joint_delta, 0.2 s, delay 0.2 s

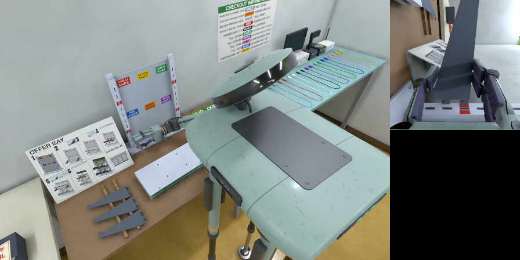R joints 50 87 -110 102 14 43 152, 691 248 120, -7 100 0, 0 0 100, 61. Torso joints 614. Base. Camera -252 402 983, 65 -37 -66, -52 -85 -5

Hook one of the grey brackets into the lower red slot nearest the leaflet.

R492498502484501513502489
